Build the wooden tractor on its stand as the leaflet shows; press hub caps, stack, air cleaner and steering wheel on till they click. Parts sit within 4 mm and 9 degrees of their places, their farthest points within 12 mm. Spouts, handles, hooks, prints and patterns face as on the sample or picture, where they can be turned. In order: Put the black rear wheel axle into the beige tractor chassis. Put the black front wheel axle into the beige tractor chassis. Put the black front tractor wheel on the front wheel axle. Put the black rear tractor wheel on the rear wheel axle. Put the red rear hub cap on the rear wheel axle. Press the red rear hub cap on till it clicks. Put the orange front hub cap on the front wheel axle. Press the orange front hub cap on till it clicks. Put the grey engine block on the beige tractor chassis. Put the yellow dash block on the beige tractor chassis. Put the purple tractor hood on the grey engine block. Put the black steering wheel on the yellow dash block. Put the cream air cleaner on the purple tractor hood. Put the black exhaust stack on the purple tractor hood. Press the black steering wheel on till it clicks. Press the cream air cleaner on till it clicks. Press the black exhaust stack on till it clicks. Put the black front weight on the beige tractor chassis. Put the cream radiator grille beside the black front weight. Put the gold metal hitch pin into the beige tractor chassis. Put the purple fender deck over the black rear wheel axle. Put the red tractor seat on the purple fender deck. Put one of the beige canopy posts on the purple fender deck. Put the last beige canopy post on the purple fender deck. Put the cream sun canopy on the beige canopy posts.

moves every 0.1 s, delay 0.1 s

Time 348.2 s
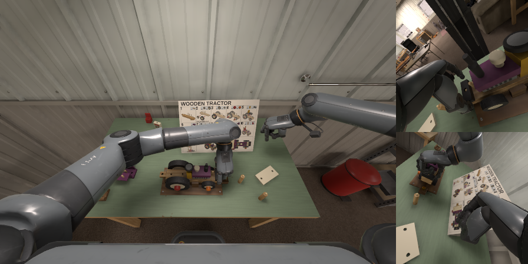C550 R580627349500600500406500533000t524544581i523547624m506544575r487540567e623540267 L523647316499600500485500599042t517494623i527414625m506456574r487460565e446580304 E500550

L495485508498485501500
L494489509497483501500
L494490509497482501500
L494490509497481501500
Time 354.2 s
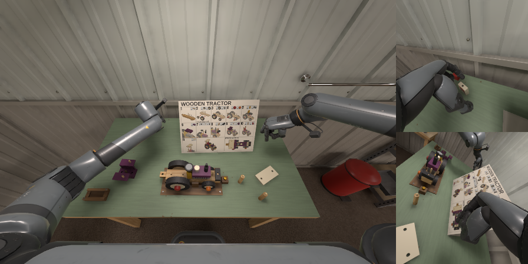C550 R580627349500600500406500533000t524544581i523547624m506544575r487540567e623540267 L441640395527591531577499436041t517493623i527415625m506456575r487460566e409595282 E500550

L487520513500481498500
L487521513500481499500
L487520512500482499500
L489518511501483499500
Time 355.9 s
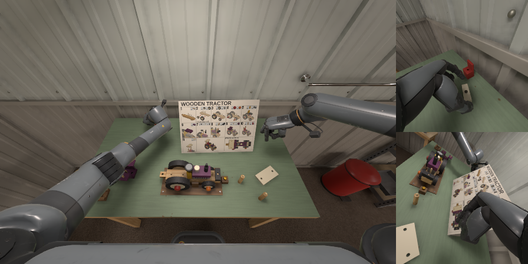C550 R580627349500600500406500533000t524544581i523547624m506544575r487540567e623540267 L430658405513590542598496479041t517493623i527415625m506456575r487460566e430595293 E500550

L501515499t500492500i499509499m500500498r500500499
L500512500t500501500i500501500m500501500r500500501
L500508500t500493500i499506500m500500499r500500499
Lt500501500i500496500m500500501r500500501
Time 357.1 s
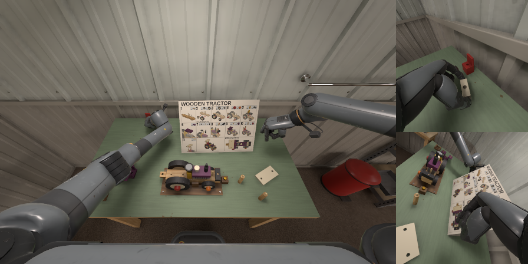C550 R580627349500600500406500533000t524544581i523547624m506544575r487540567e623540267 L430664405512590542598496480026t516483624i526424625m506456572r487460565e435595294 E500550

Lt502479496i498520495m500500497r500500497
Lt503480496m500500497r500500497
Lm500500497r500500497
Lm500500497r500500497
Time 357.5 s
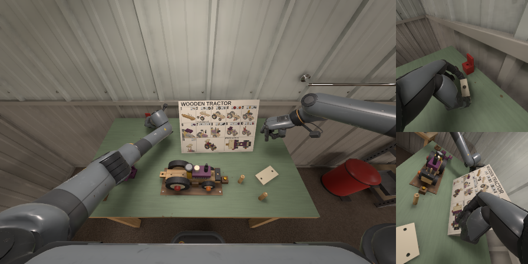C550 R580627349500600500406500533000t524544581i523547624m506544575r487540567e623540267 L430664405512590542598496480025t515482623i526425625m506456569r487460561e435595294 E500550

hold
Lt504480496m500500497r500499498
hold
L500499500
L500497500i498520495m500499498r500499499
L500494499
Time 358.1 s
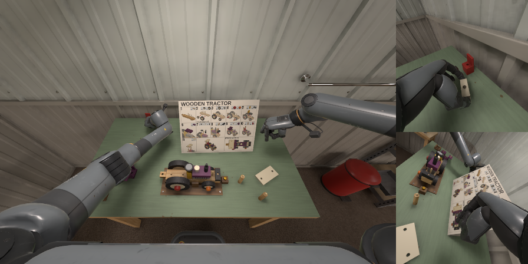C550 R580627349500600500406500533000t524544581i523547624m506544575r487540567e623540267 L430664405512590542598496480025t515482623i526425625m506456565r487459558e435595294 E500550

L500489499500501500500
L502486496500505501500r500499499
L505484492501510501500e471505487
L506485488501514502500e466506483
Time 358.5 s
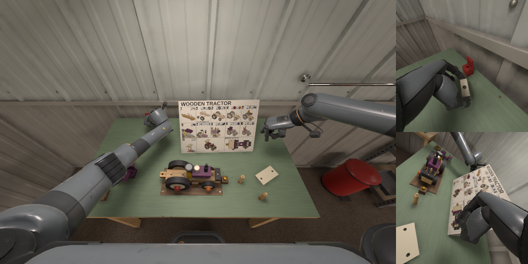C550 R580627349500600500406500533000t524544581i523547624m506544575r487540567e623540267 L431660404513590541597496477026t515482623i526425625m506455563r487458557e430596292 E500550

L508485485500517502500e467505481
L509484484500519502500e469503481
R500500500 L510484485501519502500e470500482
L510485485501519502500
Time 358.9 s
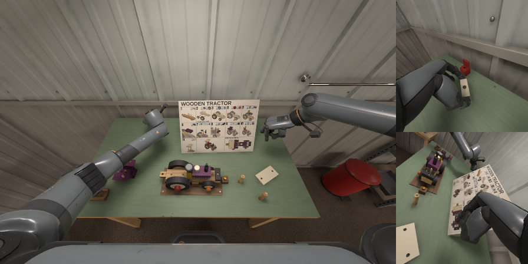C550 R580627349500600500406500533000t524544581i523547624m506544575r487540567e623540267 L435653398520590538589499455026t515482623i526425625m506455563r486457557e417597284 E500550

L510485485501519502500t505480496
L509484485501519502500
L510484485501519501500
L510484485501519501500
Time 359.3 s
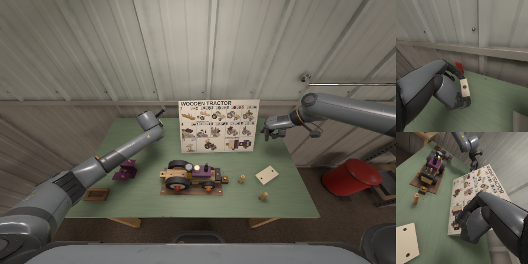C550 R580627349500600500406500533000t524544581i523547624m506544575r487540567e623540267 L440646390528591532570503429026t516482623i526425625m506455563r486457557e403595276 E500550

L510485485502519501500e478486489
L510485485502519502500
L509485484502519502500
L510485485501519501500
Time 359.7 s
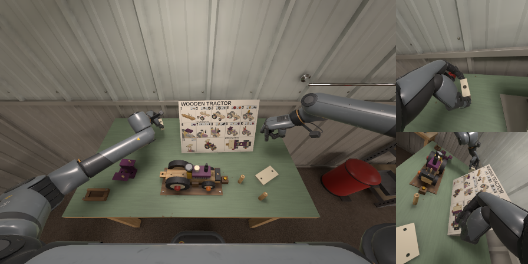C550 R580627349500600500406500533000t524544581i523547624m506544575r487540567e623540267 L444640385533591526551507414026t517482623i526425625m506455563r486457557e396591272 E500550

L510484485502519501500
L511485485502519501500
L512486484502519500500
L515486484502519500500
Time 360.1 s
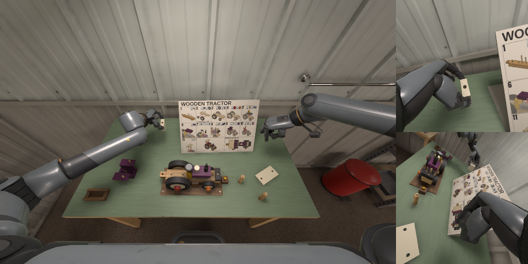C550 R580627349500600500406500533000t524544581i523547624m506544575r487540567e623540267 L450633377538591518521510403026t517482623i526425625m506455563r486457557e388581268 E500550

L520487482501519501500
L527489480501519501500
L533491479501519501500e497483508
L539494477500519502500e500485512
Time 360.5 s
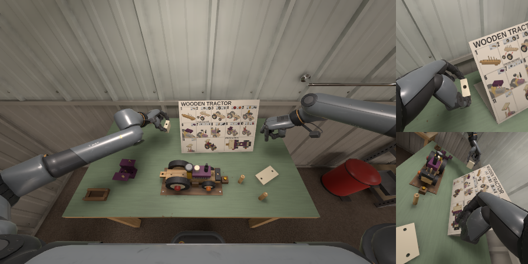C550 R580627349500600500406500533000t524544581i523547624m506544575r487540567e623540267 L458629370540591510497513401026t517482623i526425625m506455563r486457557e385576269 E500550

L543495476500519502500
L546495475501519502500
L548495475501519501500
L548496475501519501500
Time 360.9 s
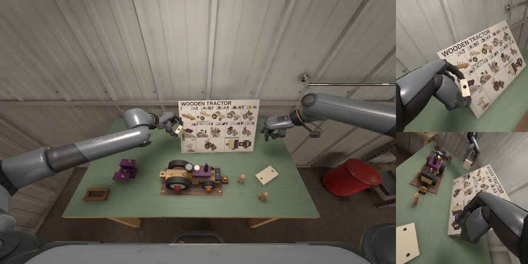C550 R580627349500600500406500533000t524544581i523547624m506544575r487540567e623540267 L478626359538592499466513407026t517482623i526425625m506455563r486457557e387572276 E500550

L548496475501519502500
L548496475501519502500
L547496475501519502500
L543496476501519501500
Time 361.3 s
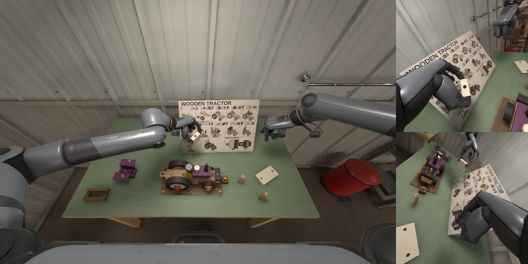C550 R580627349500600500406500533000t524544581i523547624m506544575r487540567e623540267 L499625348534593490440513421026t517482623i526425625m506455563r486457557e395572285 E500550

L537497478500519501500e520489524
L526498484500515501500
L512498493500507500500
hold
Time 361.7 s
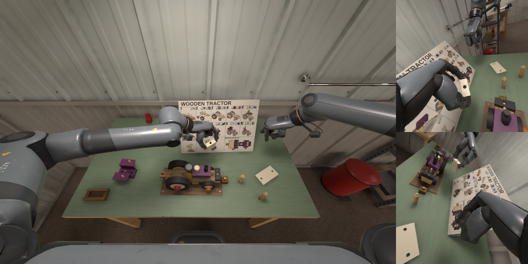C550 R580627349500600500406500533000t524544581i523547624m506544575r487540567e622540267 L512624340529594483424512436026t517482623i526425625m506455563r486457557e400569292 E500550

hold
hold
hold
L507500495500508500500
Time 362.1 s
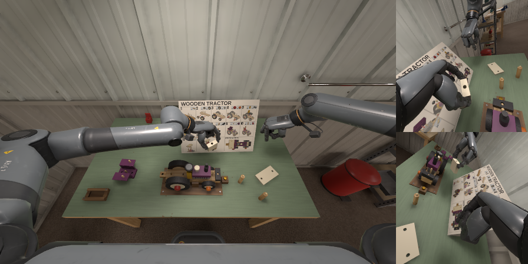C550 R580627349500600500406500533000t524544581i523547624m506544575r487540567e623540267 L513623340530594483423513437026t517482623i526425625m506455563r486457557e401569293 E500550

L513501490500516501500
L512501491499519501500
L506502493498519501500
L503501494498519501500
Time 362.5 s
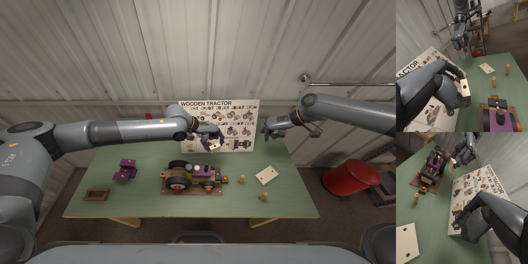C550 R580627349500600500406500533000t524544581i523547624m506544575r487540567e623540267 L517624336524594476411511456026t517482623i526425625m506455563r486457557e406564298 E500550

L501501494498519501500
L501501494498519501500
L501502494499519501500
L502502494499519502500
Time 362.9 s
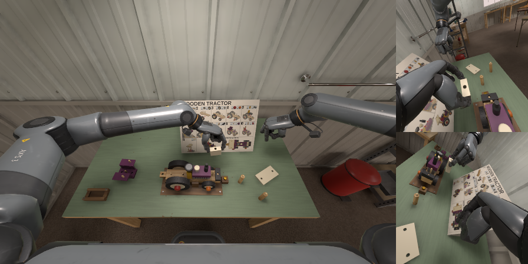C550 R580627349500600500406500533000t524544581i523547624m506544575r487540567e623540267 L517625334515593467402509482026t517482623i526425625m506455563r486457557e413567301 E500550

L502502493499519502500
L502501494499519502500
L501502494499519502500
L501502494499519502500
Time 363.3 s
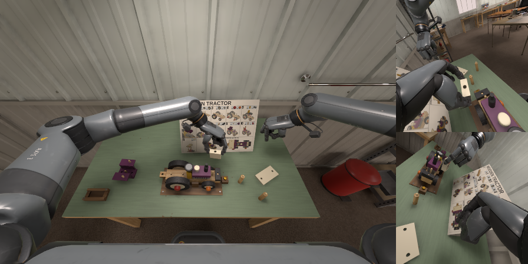C550 R580627349500600500406500533000t524544581i523547624m506544575r487540567e623540267 L517626331504593464400507506026t517482623i526425625m506455563r486457557e419568304 E500550

L501502493499519502500
L502502493499519502500
L502502493500519502500e525496507
L501502493500519503500
